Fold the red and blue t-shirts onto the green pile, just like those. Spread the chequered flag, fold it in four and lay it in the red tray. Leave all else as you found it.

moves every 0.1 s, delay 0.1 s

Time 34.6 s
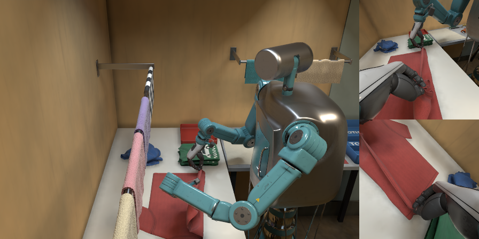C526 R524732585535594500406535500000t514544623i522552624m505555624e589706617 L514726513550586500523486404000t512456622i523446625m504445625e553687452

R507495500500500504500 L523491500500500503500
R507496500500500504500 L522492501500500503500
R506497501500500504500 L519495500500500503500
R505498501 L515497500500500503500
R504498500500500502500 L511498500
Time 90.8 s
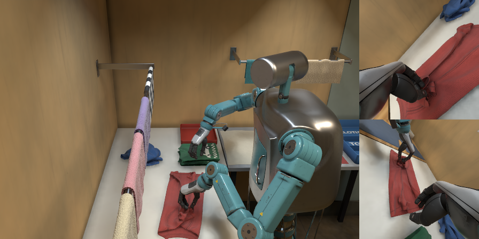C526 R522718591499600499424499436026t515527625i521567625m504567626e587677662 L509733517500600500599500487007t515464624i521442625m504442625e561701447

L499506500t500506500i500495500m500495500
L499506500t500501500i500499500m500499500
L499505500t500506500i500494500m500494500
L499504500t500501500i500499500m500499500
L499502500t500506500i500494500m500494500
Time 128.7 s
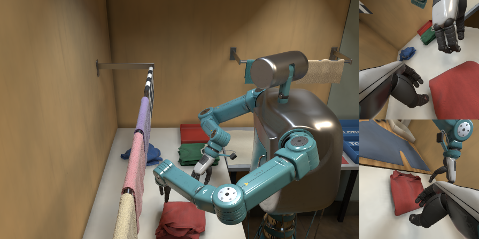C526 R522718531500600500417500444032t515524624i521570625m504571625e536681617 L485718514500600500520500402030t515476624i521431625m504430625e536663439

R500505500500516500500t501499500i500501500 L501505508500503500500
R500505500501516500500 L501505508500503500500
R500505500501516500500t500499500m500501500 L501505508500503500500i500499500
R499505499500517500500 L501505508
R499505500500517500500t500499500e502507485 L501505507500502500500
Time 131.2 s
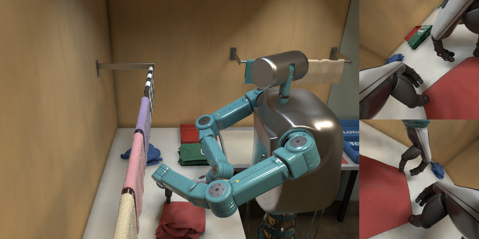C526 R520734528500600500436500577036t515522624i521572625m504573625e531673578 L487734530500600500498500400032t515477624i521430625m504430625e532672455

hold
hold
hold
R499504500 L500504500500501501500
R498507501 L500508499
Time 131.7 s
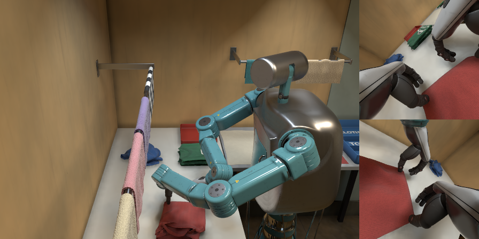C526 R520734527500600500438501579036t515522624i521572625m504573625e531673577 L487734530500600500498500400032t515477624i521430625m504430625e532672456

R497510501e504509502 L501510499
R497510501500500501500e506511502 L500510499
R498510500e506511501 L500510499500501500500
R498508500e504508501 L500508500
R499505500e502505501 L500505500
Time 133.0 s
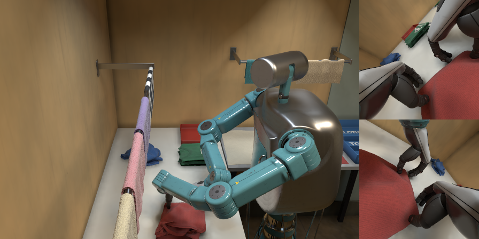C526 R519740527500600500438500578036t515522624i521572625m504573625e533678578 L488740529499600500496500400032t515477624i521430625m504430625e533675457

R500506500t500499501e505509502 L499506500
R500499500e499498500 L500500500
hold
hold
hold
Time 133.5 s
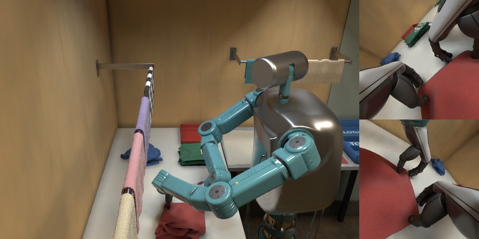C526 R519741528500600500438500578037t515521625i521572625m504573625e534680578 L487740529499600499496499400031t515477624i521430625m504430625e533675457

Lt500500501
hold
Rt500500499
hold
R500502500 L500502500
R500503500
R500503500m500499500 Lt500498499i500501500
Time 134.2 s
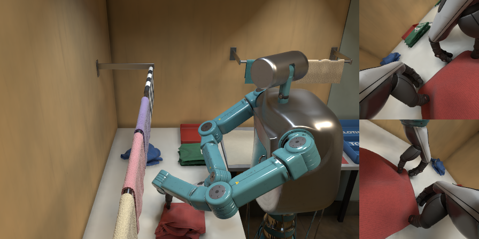C526 R519741527500600500438500579037t515521624i521572625m504573625e534680578 L487740529499600500496500400031t515476625i521430625m504430625e533675457

R500503499 L500503499i500502500m500502500
R500503499t501508499i500495499m500497499
R500503500t501515497i500490498m500495498 Lt500498500
Rt502519496i499487497m500494498
Rm500495499 Lt500498500
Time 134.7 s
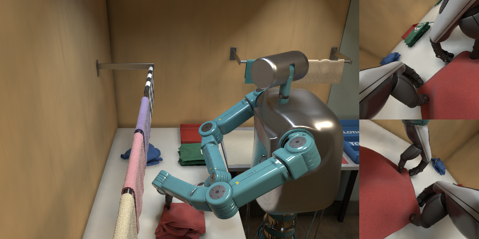C526 R519742527500600500438500578022t516530622i521566624m504568624e535680578 L487741529499600500496500400028t515475624i521432625m504432625e533675457

Rt500507499i500495499m500496500
R500502500t500499501i500499501
Rt499496502i500500501m500499501
R500502500t499495502i500500501
R500503500
Rt499495502i500500501 L500503500
Li500501500
R500502500t499494502i500501500m500500501
Rt499492502i500502500m500501501 Lt500493499i500504499m500502500
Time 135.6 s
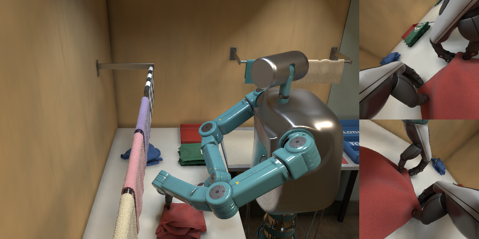C526 R519742527499600500438500579012t516536622i521563625m504564625e535680578 L487741529499600499497499400027t515475624i521433625m504432625e533675457

R500503499t499491502i500504500m500503501 Lt500498500i500502500
R501503499t499491502m500503500 Lt500494499i500504499
Rt500490502 L500502500t501489497i500507498m500503499
Rt500493502i501500500m500499500 Lt501485496i500509497m500504498
Rt500498501i500499500 Lt501484495i499509497m500505498
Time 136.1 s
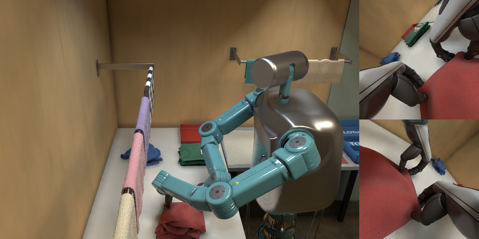C526 R519742527499600500438500579020t515532623i521567625m504567625e535680578 L487741529499600499496499400015t516467623i521439624m504435625e533675457

R501502499t500503500i500496499m500497499 Lm500504499
Rt501508498i500493498m500497498 L500501500t501492498i500505499m500503500
Ri500493498m500497499 L500502500m500503500
Rt501504499i500496499 Lt501495499
Rt500501500i500499500 L500502500t500498500i500503500m500502500
R500503501t500500501 Lt500501501i500502500m500501500
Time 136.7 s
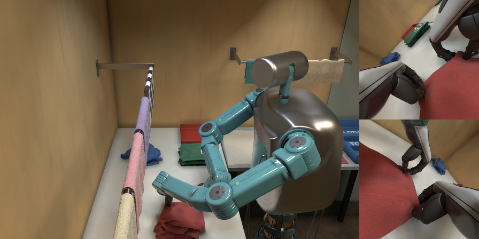C526 R519742527500600500438500579010t516537622i521562624m504563624e535681578 L487741529499600500496500400004t516460622i521443624m504440624e533676457

Rt500498501i500500501m500501501 L500503500t499503501i500501500
Lt499503501i500500501
Rt499497501 Lt499504502i500499501m500500501
R500503500t500502500i500497499m500498499 Lt500502501i500501500
Rt500503499i500496498m500497499
Rt500509498i499493498m500496499 Lt500497499i499505498m500503499
R500503500t501513495i499490497m500495498 L500503498t501492497i499507497m500505498
Lt501489496i499509497m500505498
R500502500t501512496i500490497m501496499 Lt501488496i500509497m500505498
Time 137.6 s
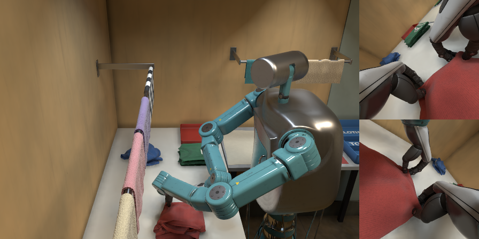C526 R519742527500600499438500578006t516540622i521560624m504560624e535681577 L488741529499600500496500400003t516460622i521443624m504441625e533676457

R500502500
R500503500 Lt501488496i500510496
Rt501513495i499489496m500496498 L499503498
R500503499m500495498 Lm501505498
Li499511496
hold
hold
Lt501488495
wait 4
R500500499500499500500 L500501498
R500497499 L500498498500499499500
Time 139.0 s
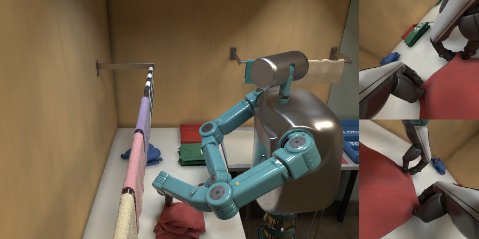C526 R519742527499600500438500579004t516540622i521560625m504559624e535681577 L487741529499600500496500400001t516459622i522443625m504442624e533676457

R500492498500498499500 L500494498500498499500
R501488498e495491500 L500490499500498500500m500505498
R502484499500497500500e492486500 L501486499500497500500
R502483500500496500500e491483501 L501484499500495500500
R502482501500494500500e491483503 L502483498500493500500t501487495
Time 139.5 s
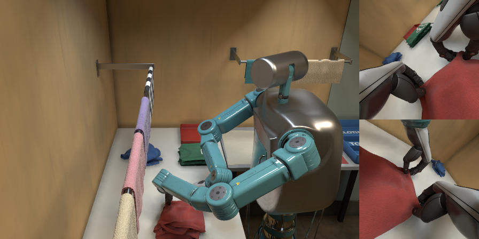C526 R520737526500600500435500576004t516540622i521560625m504559624e533677577 L488737528500600500499500400001t516459622i522444624m504443624e533674455

R503483501501491499500e491484504 L503483498500491500500
R504483502501490499500e492486506 L504484497500490499500
R505483503500490500500e492486507 L504484496500490499500m500505498
R506484503500491500500e493487507 L504484496500491500500
R506487503500492500500e494489506 L505486496500492500500
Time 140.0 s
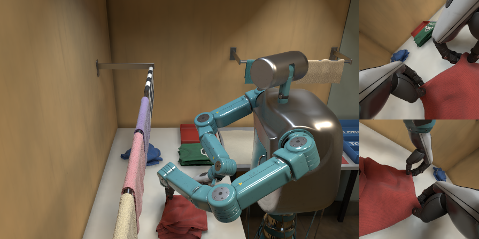C526 R521728527500600500425500566004t516540622i521560625m504558624e528669580 L489728527500600500515500401000t516459622i522444624m504443624e534669447

R504490502500494500500e496491504 L504489497500494500500i499511496
R503493502500496499500 L503493499501496500500
L501497499
R501499501500499500500
L500500500i498511496
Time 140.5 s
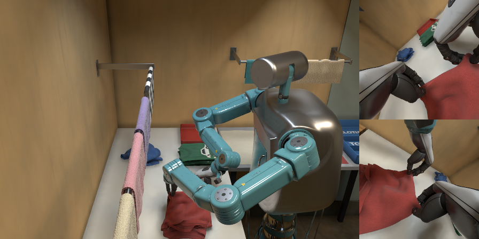C526 R523723528501600500419501558004t517540622i521560625m504558624e527665582 L491723525500600501525500403000t516459622i522445625m504443624e535667443

hold
hold
Lt502486495
R500497500e501496499 L500496500e502501502
R500490500e503490500 L500489500m500505498e505500503
R501482499e505484501 L500481500e508496505
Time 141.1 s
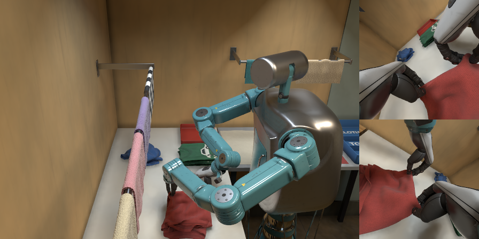C526 R523722528500600500419500558004t517540622i521560625m504558624e527665582 L491722525500600501525500403000t515459623i521445625m504444624e535667443

R501476500e506481502 L500476500t502485494i499512495e509492506
R500472500e506479502 L500473500499500501500e508489506
R500475500e506481502 L500476500e507487506
R500478500e506481501 L500478500e506486506
R500479500e506481501 L500479500e506485505
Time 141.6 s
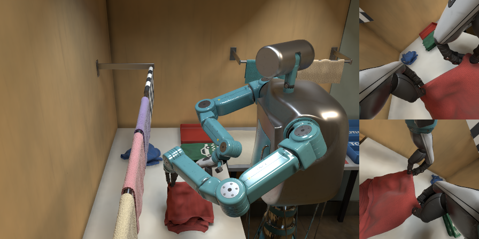C526 R523708528500600500419500558004t517540622i521560625m504558624e530653583 L491708525500600500525500403000t515459623i520444625m504444624e540661446

R500480500e506482501 L500480500e506485505
R500480500e506482501 L499480500e505485506
R500479500e505482501 L500480500e505485506
R500480500e505482501 L500480500e505485506
R500481500e505482501 L500481500e506487507
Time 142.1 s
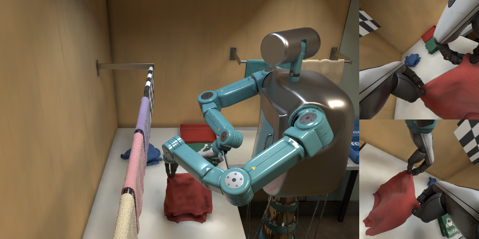C526 R523698528500600500418500558004t517540622i521560625m504558624e532645584 L491699525500600500525500403000t515459623i520445625m504444624e542655448

R500484500e505483501 L499485500e506488508
R500491500e504488501 L500492500500500499500e506494508
Le504500505
hold
hold
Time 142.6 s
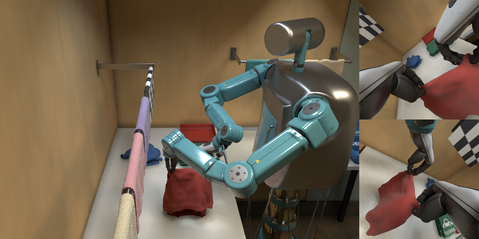C526 R524694528500600500418500558004t517540622i521560625m504558624e534638584 L491694525501600500525500403000t515459623i520444625m504444624e545650452

hold
hold
hold
hold
hold
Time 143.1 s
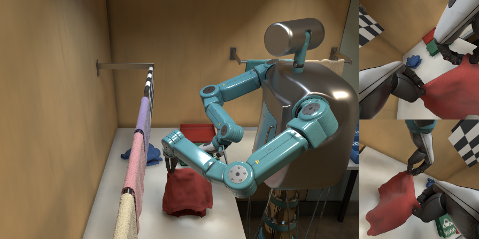C526 R523693528500600500418500558004t517540622i521560625m504558624e534638584 L491693525500600500525500403000t515459623i520444625m504444624e545651452

hold
hold
hold
hold
hold
hold
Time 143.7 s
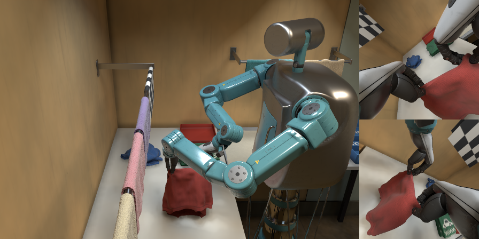C526 R523693528500600500418500558004t517540622i521560625m504558624e534638584 L491693525500600500525500403000t515459623i520444625m504444624e545651452

hold
R501498501500499500500 L500498500500499500500
R501496503500497500500 L500496500500498500500
R501493504500495500500 L501493499500497500500
R501491505500494500500e495488507 L502491499500496500500
R501488507500492500500e492478509 L503488499500495501500
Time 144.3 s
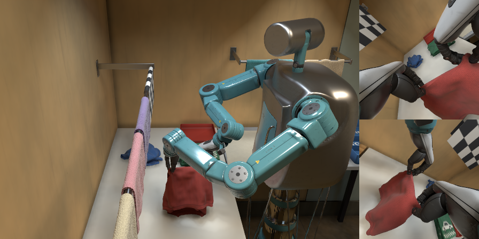C526 R524691529500600500416500554004t517540622i521560625m504558624e534637586 L491691525501600500528500404000t515459623i520445625m504444624e545650451

R501486509500491500500e491472511 L503486499500494501500
R501486509500490500500e492472512 L504485499500493500500
R501486509500489500500e493471513 L504486499500493500500
R500487510500489499500e495471513 L504487498500493500500
R500487510500489499500e496475517 L505487498500493500500
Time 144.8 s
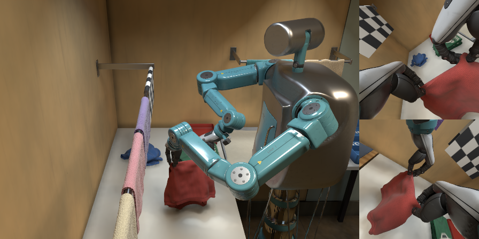C526 R524684533500600500408500538004t517540622i521560625m504558624e530624592 L493684525500600500539500408000t515459623i520445625m504444624e546649448

R500488510500489500500 L505488499500492500500
R500490510501489500500t500513495 L505490500500492500500
R499491511500489501500 L505491499501492501500
R499492511500489502500 L506492498502492501500
R499493511500489502500 L507493498501491501500
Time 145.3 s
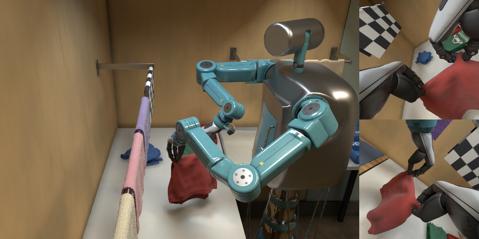C526 R524679539499600500402499519004t518540622i521560625m504558624e529615601 L496679524499600501551501414000t515459623i520445625m504444624e547648445

R498492511500489502500 L507493499501491501500
R496492512500490501500 L506493500501491501500
R496493513500490501500 L506493499501491501500
R495494512500489502500 L507494499501490501500
R496495511500489502500 L508494499502490501500
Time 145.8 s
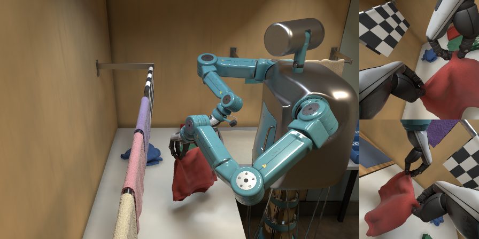C526 R522675545496600500400496499003t518541622i520560625m504558624e530610613 L499675523496600503565504424000t514459623i520445625m504444624e549649442

R495495510500489502500 L508495499502491501500
R495495510500489502500 L507496499501491501500
R495496509500489502500 L507497500501491501500
R494497508499489502500 L508497501502491502500
R494498507499489502500 L508497500501490502500
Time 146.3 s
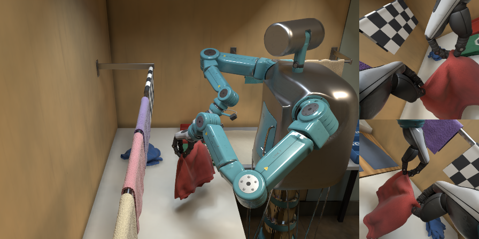C526 R520673550492600499402492480003t519541622i520560625m504558624e534607625 L503673523494600505577508437000t514459623i520445625m504444624e551651442

R494498506499489502500 L508498500501490502500
R494498505499490502500 L508498501501490502500
R493498505499490502500 L508499501501489502500
R493499505499489502500 L509499500500489501500
R492499505499489502500 L509499501500489501500
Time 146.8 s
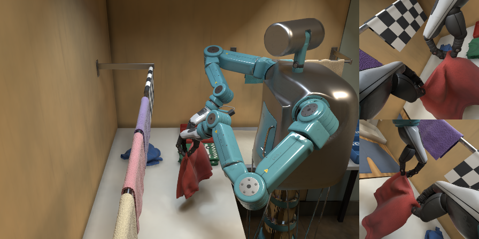C526 R516672553489599495409488461003t519541622i520560625m504557624e539607635 L507672523489599506587512453000t514459623i520445625m504444624e552654443

R491499504499489501500 L509499501501489502500
R491499503498489501500 L509499501501489502500
R491499503498490502500 L509499501500490502500
R491499503499490502500 L508499502500490502500m501505498
R492499502499491502500 L507500501501491501500
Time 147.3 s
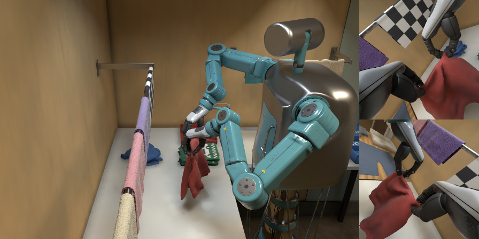C526 R512671555487599491418484445003t519541622i520560625m504557624e545606642 L512671524485599504594516470000t514459623i520445625m504444624e552658448

R493499501499493501500 L506500501501493501500e499502506
R495500500499495501500 L505500501500495501500
R497500500500497500500 L503500501500497501500
R499501500500498500500
hold
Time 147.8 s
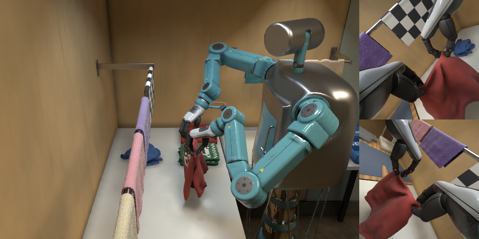C526 R509671555487598489425483437003t519541622i520560625m504557624e547605645 L514671524483598504596518480000t514459623i520445625m504444624e552659451

R500500500
hold
hold
hold
hold
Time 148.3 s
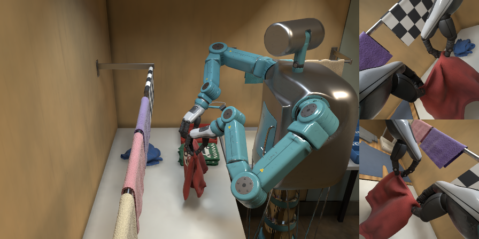C526 R509671555487598489425482436003t519541622i520560625m504557624e547605645 L514671524483598504596518480000t514459623i520445625m504444624e552660451

Re502515503
Re505530507
Re507536508
Re507535505
Re507534503
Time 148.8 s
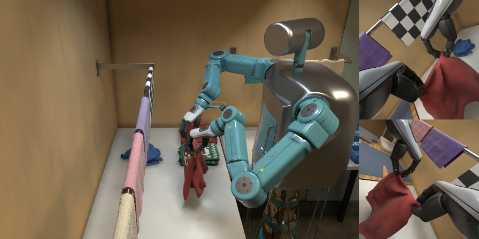C526 R509671555487598489425483436003t519541622i520560625m504557623e549618647 L514671524483598504596518480000t514459623i520445625m504444624e552660451

Re508534502
Re508534499
Re509536496
Re509535494
R500500499e509535492
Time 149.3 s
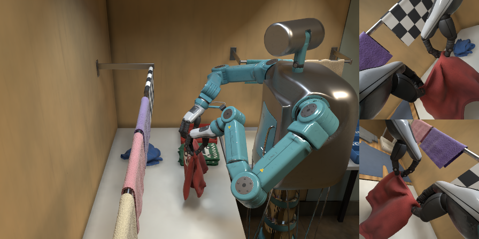C526 R509671555487598489425483436003t519541622i520560625m504557623e552633647 L514671524483598504596518480000t514459623i520445625m504444624e552660451

Re510535489
Re511536486
Re512536484
Re513537480
Re514537476
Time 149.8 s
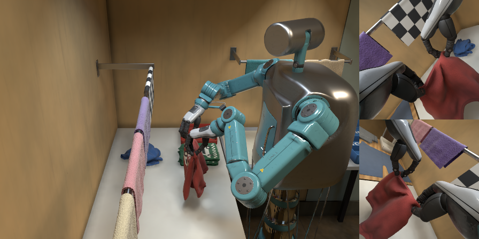C526 R509671555487598488425482436003t519541622i520560625m504557623e559655639 L514671524483598504596518480000t514459623i520445625m504444624e552660451

Re514536472
R500500500e513530474
Re507516484
hold
hold
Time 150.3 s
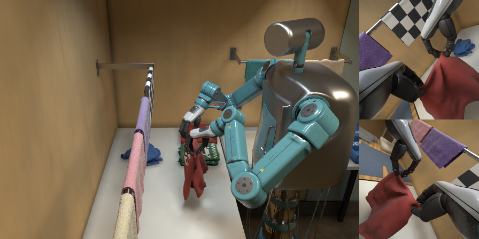C526 R509671555487598488425482436003t519541622i520560625m504557623e564667629 L514671524483598504596518480000t514459623i520445625m504444624e552660451

hold
B500500498
B500500490
B500500479
B500500466
B500500455
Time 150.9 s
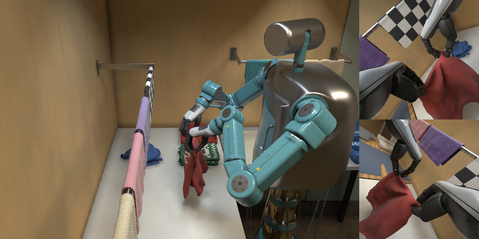C526 R510671560486598489422482440003t519541622i520560625m504557623e567667631 L514671528483598505595518476000t514459623i520445625m504444624e550660453

B500500446
B500500438
B500500432
B500500427
B500500424
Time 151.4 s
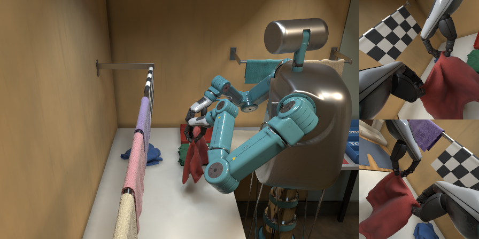C526 R518671583484598493411482459003t519541622i521560625m504557624e588667639 L515671551484598508588518455000t514459623i520445625m504444624e534660469

Rt499513495 B500500423
B500500424
B500500427
B500500432
B500500439
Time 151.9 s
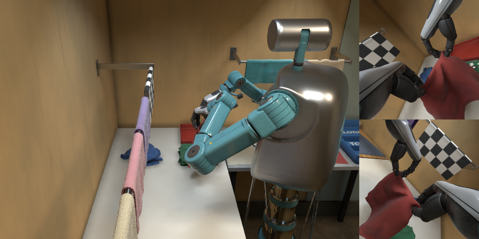C526 R535671608483598497403482486003t518541623i521560625m504558624e618667642 L523671579487598512571518432000t515459623i520445625m504444624e518660495

B500500448
B500500457
B500500468
B500500479
B500500491
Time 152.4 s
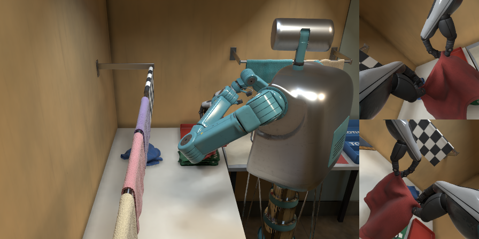C526 R548671621482598500402482502003t517541623i521560625m504558624e638667640 L532671594489598514559518421000t515459623i520445625m504444624e512660513

hold
hold
B500500499
hold
hold
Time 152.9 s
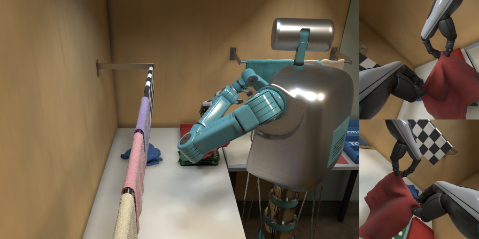C526 R549671621482598501402482503003t517541623i521560625m504558624e640667639 L532671595490598514558518420000t515459623i520445625m504444624e511660515

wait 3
R498500501 L499500501
R496500502500499500500 L497500502500499500500
R493499504 L495499503500498500500
R490499506500498500500 L493499504499497500500
R487499507500497500500 L491499505499497500500
